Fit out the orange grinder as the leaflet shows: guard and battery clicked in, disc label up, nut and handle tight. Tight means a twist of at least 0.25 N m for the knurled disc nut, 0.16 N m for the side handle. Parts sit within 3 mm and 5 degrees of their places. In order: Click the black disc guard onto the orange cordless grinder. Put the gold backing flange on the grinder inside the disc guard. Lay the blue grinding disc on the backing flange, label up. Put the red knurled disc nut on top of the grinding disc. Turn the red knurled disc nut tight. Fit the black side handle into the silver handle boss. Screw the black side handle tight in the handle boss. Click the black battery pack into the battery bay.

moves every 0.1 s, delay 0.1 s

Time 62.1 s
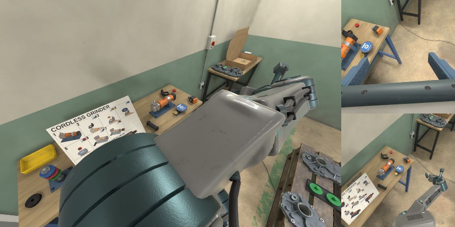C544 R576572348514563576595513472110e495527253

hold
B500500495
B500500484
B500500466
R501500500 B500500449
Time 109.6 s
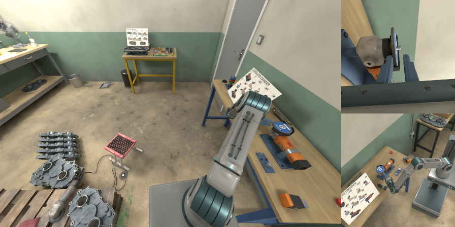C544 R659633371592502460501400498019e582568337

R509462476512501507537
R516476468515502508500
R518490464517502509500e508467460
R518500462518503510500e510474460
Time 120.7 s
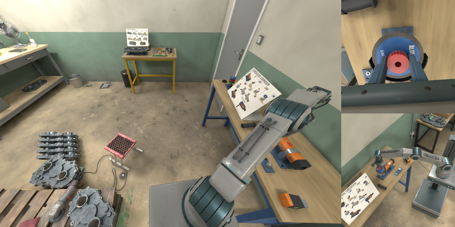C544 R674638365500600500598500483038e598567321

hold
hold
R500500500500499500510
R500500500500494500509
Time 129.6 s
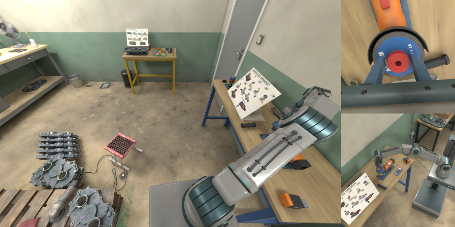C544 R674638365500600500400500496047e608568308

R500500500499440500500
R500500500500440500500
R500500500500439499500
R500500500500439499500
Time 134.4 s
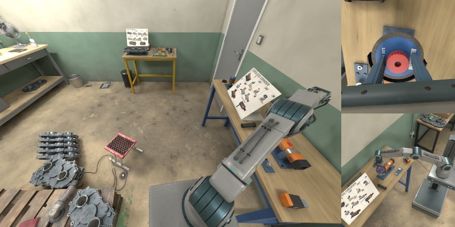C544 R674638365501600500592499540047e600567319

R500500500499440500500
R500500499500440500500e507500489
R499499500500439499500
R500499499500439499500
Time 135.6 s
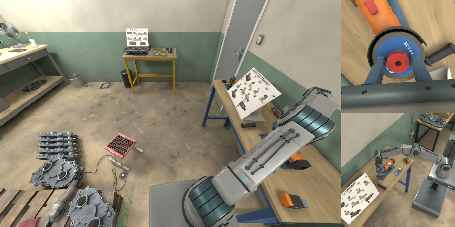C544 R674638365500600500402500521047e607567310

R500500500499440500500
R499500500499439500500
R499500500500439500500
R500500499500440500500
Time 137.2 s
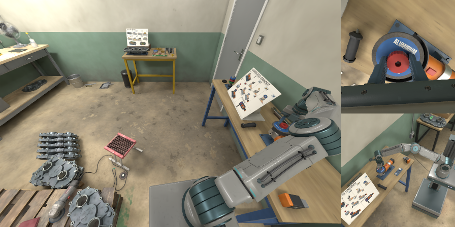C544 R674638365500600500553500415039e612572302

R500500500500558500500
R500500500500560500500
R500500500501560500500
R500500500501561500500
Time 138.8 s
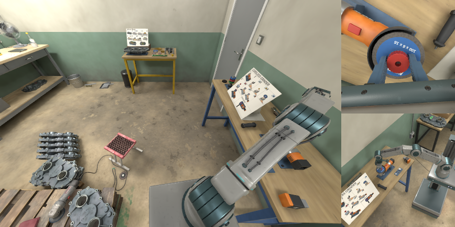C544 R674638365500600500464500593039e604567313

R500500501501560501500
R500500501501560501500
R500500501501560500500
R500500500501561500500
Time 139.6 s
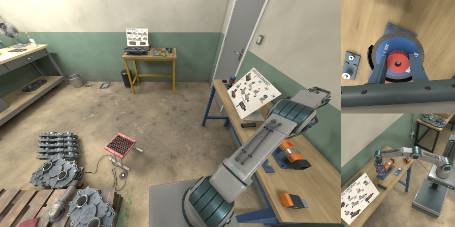C544 R674638365500600500596500527039e600567319

R500500501500537500500
R500500501500516500500
hold
hold
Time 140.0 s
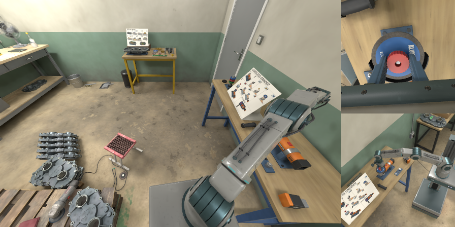C544 R674638365500600500600500493039e599567321

R500500501500498500510
R500500501500493500508
R500500501500473500500
R500500499500453500500
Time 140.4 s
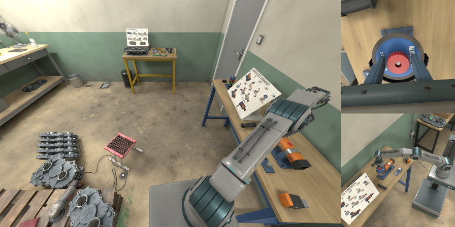C544 R674638366500600500600500508047e599567320

R500499499500442500500
R500499499500440499500
R500500500500440499500
R500500499500439500500
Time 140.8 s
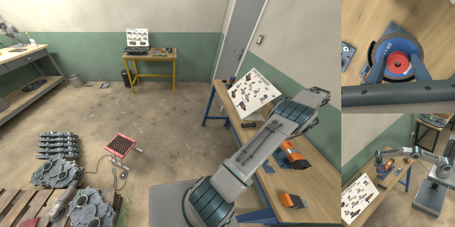C544 R674638365501600500563499578047e601566317

R500500500499439500500
R500500500499440500500e506501490
R499500500500440500500
R500500499500440500500
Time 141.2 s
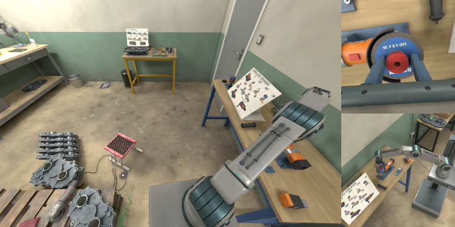C544 R674638365500600500485500599047e604567314

R500500500500439499500
R499500501500439499500
R500499500500440500500
R500500499499440500500
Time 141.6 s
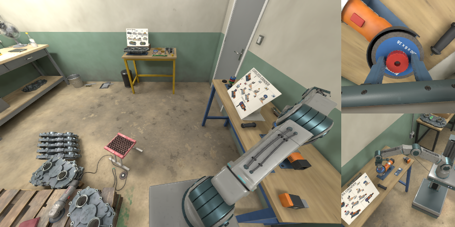C544 R674638365500600500416500554047e606567311

R500500500500440500500
R499500500500439499500
R500500500500439499500
R500500500500440499500e507503491
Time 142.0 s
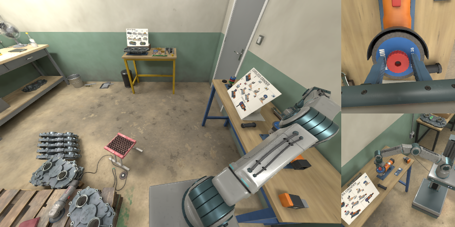C544 R674638365500600500403500474047e607568308

R500500500500440500500
R500500499499440500500
R500500500499439500500
R500500500500439499500
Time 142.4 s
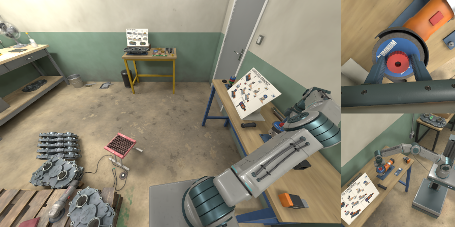C544 R674638365500600500454500411047e610570306

R500500500500440500500
R499500500500440500500
R499500500500440500500
R500500499500443499500e506503491
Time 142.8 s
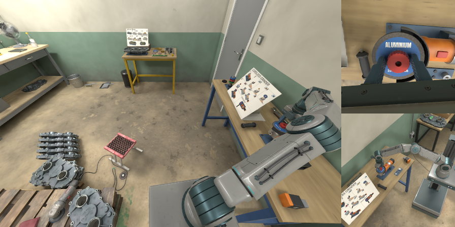C544 R674638365500600500535500406047e612571303

R500499499500460500500
R500500500500479500477
R500500501500494500500
R499500500500504500500
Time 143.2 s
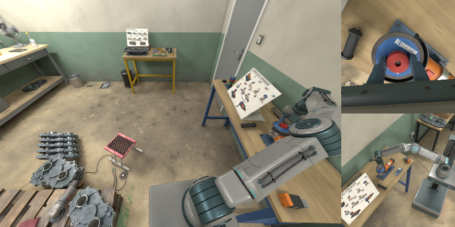C544 R674638365500600500568500426038e613572302

R499500500500524500500
R499500500500544500500
R499500500500556500500
R499500500500559500500
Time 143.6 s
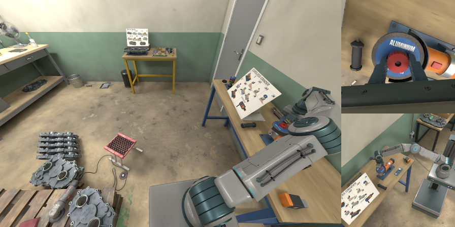C544 R674638365500600500525500403038e612571303

R499500500501559500500e498496503
R499500500501559500500
R499500500501559500500
R499500500501559500500
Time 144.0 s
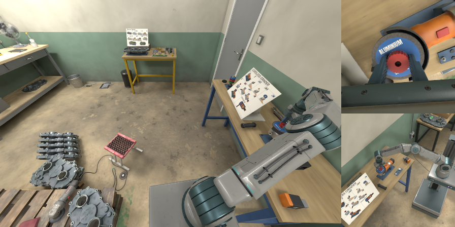C544 R674638365500600499447500415038e610570305

R499500500501559500500
R499500500501559500500
R499500500501559500500
R499500500501558500500
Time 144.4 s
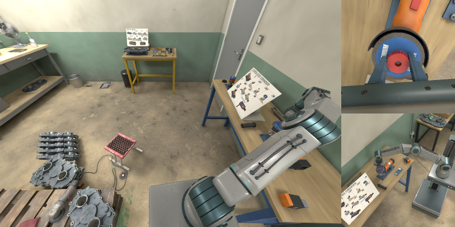C544 R674638365500600500402500480038e608568308

R499500500501558500500
R499500500501555500500
R499500500500537500500
hold
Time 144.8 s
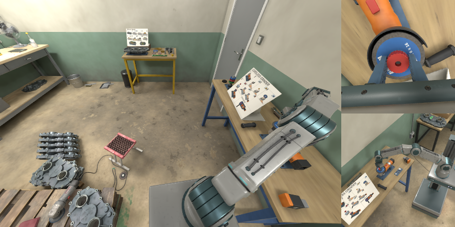C544 R674639365500600500412501548038e606567311

R499500500500503500500
hold
hold
R499500500500507500500
R499500500500515500500
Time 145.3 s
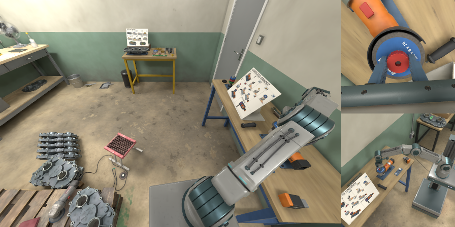C544 R674639365500600500414501551038e605567311

R499500500500519501500e500501499
R499500500501520501500
R499500500501520500500
R499500500501520501500
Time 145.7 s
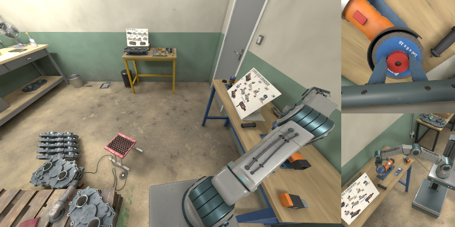C544 R674639365501600500430501571038e605567311

R499500500501519501500
R499500500501519501500
R499500500501520501500
R499500500501519501500
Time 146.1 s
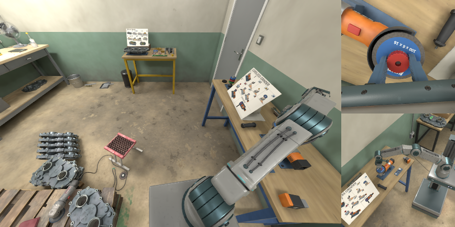C544 R674639365501600499451501587038e604567312

R499500500501515501500
R500500500500499500500
hold
hold
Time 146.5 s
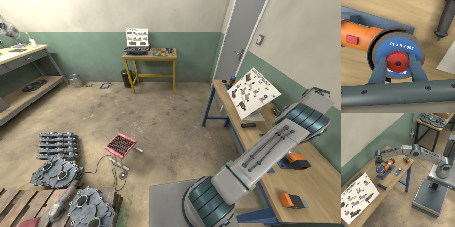C544 R674639365501600499461501592038e604567313

hold
hold
R500500500500506500500
R500500500500511500500
R500500500500510500500
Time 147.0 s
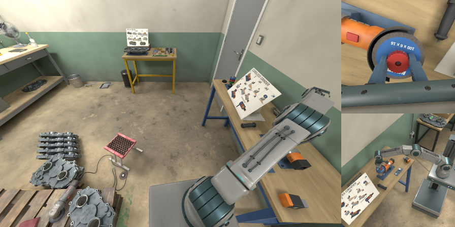C544 R674639365501600499464501593038e604567313

hold
hold
hold
hold
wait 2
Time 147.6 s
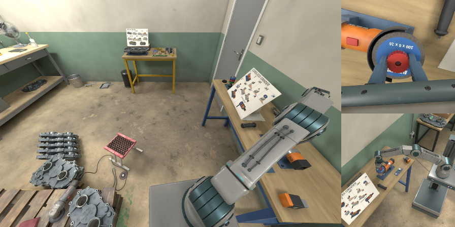C544 R674639365501600499469501595038e604567313

hold
R500501500500507500500
R500501500500513500500
R500501500500511500500
hold
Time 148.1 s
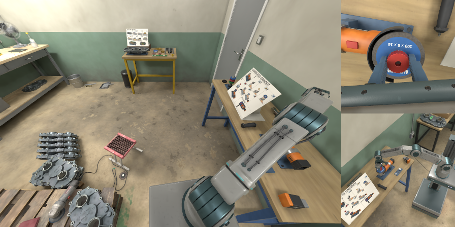C544 R674639365501600499479501598038e604567314

hold
R500501500500502500518
hold
R500500500
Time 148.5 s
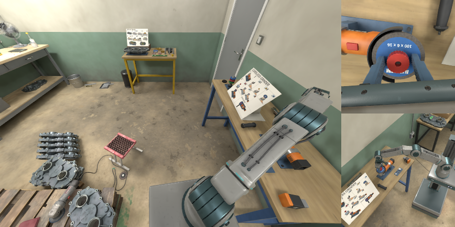C544 R674639365500600499480501598056e604567314

hold
hold
hold
R499487500500499499500
R498475501500497498500
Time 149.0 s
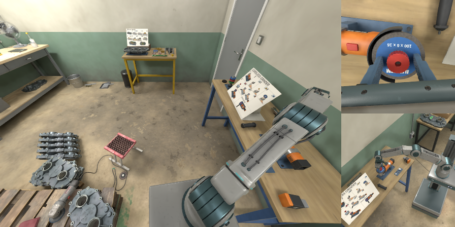C544 R674638365501600499480501598056e603566314

R495474503500491495500
R492485505500486493500
R491494506499482491500
R491497506499482490500
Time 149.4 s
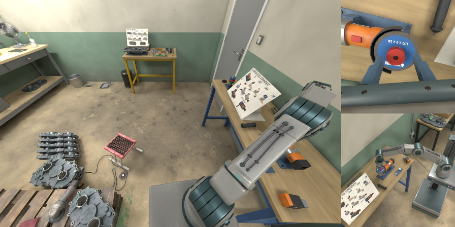C544 R672630367510600500464504593056e598558312

R491499506498482490500
R491500505497482490500
R491501506497482490500
R491501506496482491500
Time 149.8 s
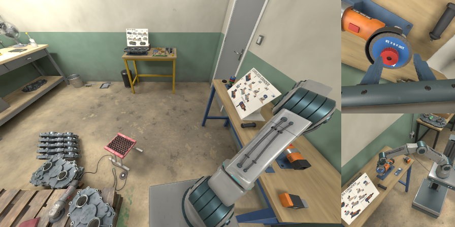C544 R668630369523597501443513581056e591550311

R491502506496482491500
R491503505495483490500
R491503505494483490500
R490502506494483490500
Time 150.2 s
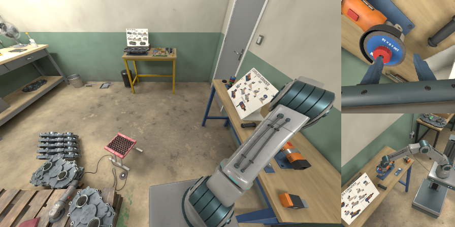C544 R665631371536593502428526564056e585545312

R491503507494483490500
R491505506493484490500e488493503
R491507505492484490500
R491509506492484490500
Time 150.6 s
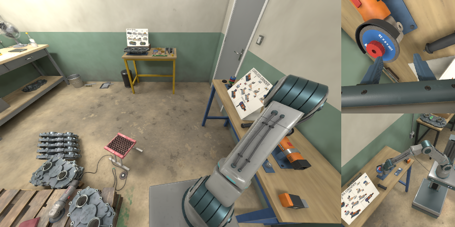C544 R661633374547588503420542543056e580543313

R491510506491484490500
R490510506490485490500
R490510506490486490500
R491510505490486490500
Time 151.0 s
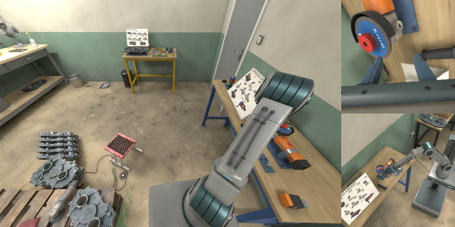C544 R657637376559581503420557519056e574542318

R491510506489486490500
R491510506489486490500
R490510506489486490500
R490509505488487489500
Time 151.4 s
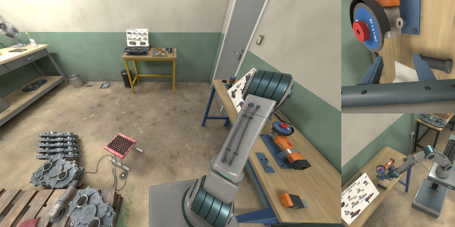C544 R654641379568573505427569494056e567543324

R490509506487488489500
R490509507487488489500
R491510506487488490500e486510516
R491509505486489490500e487510515
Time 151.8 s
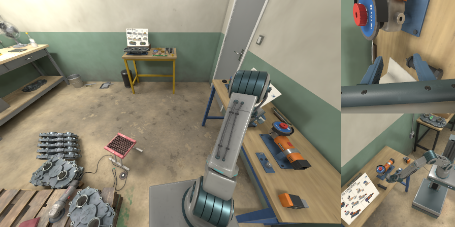C544 R650645381578563505441575470056e560547332

R490510505486490490500e488512516
R490510506486490489500
R490510506485490489500
R490509506485490489500
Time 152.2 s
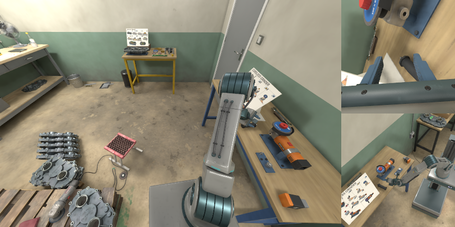C544 R646649383585552506458574447056e555552338

R490509506485491490500
R490509505484492490500
R490509505484493489500
R489509506484493489500
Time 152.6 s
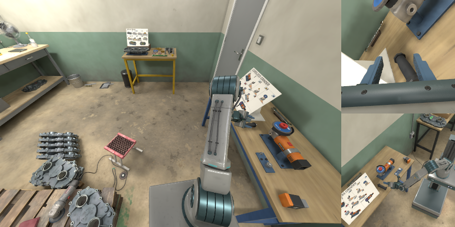C544 R642652385591540506476565428056e550558345

R489509506484493489500
R489509506483494489500
R490510506483495489500
R489509506483495490500
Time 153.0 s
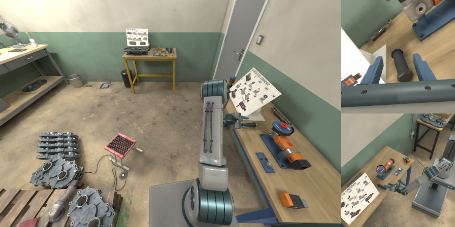C544 R637656388596527507492549413056e544567351

R489509505483496490500
R489509505483496489500
R489510506483497489500
R489509506483497489500
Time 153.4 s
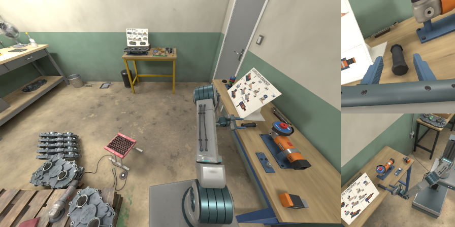C544 R633660390599515507503528404056e538576356

R489508506483498490500
R490508505483499490500
R492507505486499491500
R494505503490500494500
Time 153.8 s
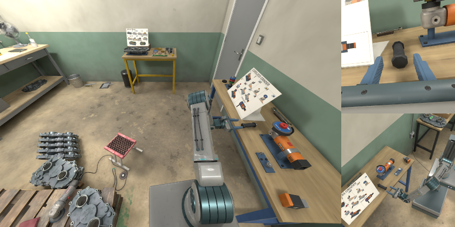C544 R629663392600503507507505400056e534586360

R496502502495500497500
hold
hold
hold
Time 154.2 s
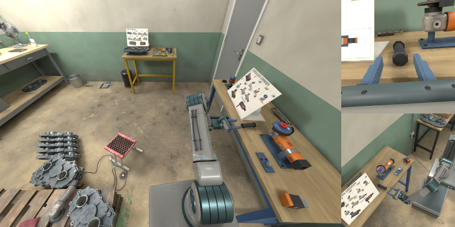C544 R628664393600500507507500400056e533588361

R510505498500498500500
R520509498500496500500
R530513499
R531511502
R527508503
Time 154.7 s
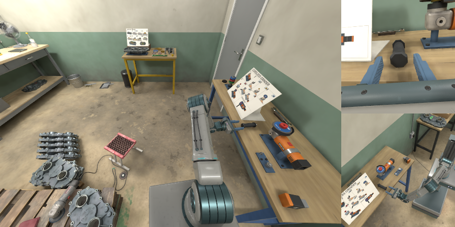C544 R637667392599500511511500401056e538594362

R519503502e516508501
R510500501e510502500
hold
hold
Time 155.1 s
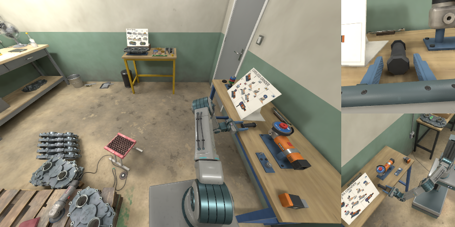C544 R643669393599500511511500401056e542596362

hold
R500500500500500500460
R500500500500500500460
R500500500500500500460
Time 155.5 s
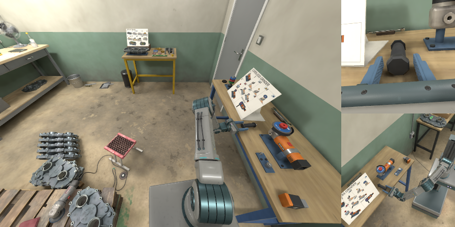C544 R643669393599500511511500401036e542596362

hold
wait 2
R499488499
R498475497
R496461488500502500500
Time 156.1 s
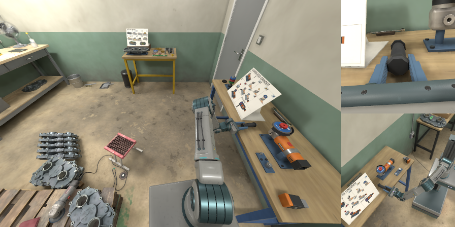C544 R643665393599500511511500401036e541592361

R494456478500504499500
R493452471500504499500
R491455469500505499500
R491470466500505500500
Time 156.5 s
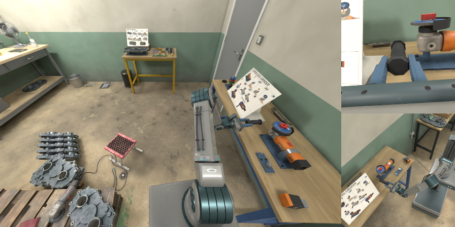C544 R640647383600500506506500400036e537574356

R490492466500506500500
R491517467500505500500
R492534472500505499500
R494537478e505526511
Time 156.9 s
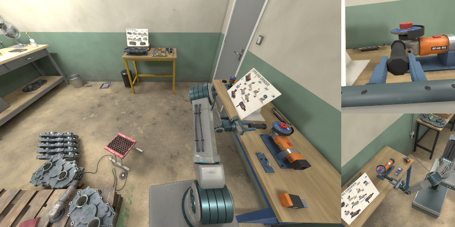C544 R637650370600500499499500400036e535575356

R496528485500502500500e505521508
R498514491
R499505497500501500500
hold
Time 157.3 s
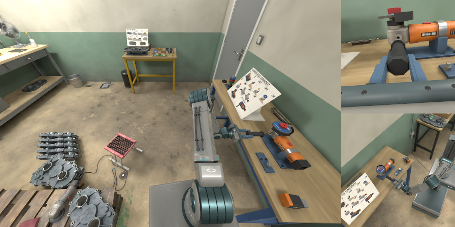C544 R635658366600500497497500400036e536580358

hold
hold
R506495500
R513491500
R516491499
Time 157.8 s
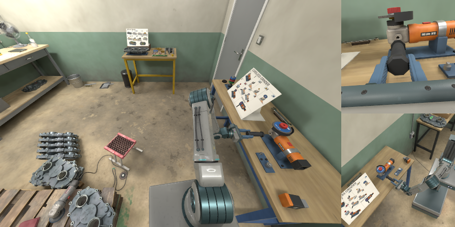C544 R637657366600500497497500400036e537579358

R513494499
R509497500
R508498500
R507500499
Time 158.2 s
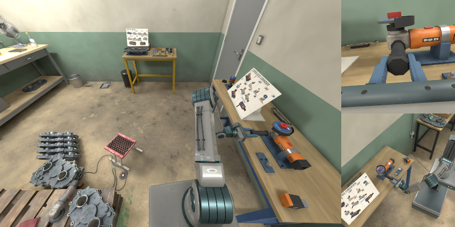C544 R642655366600500497497500400036e540579357

R506500500
R503500500
hold
hold
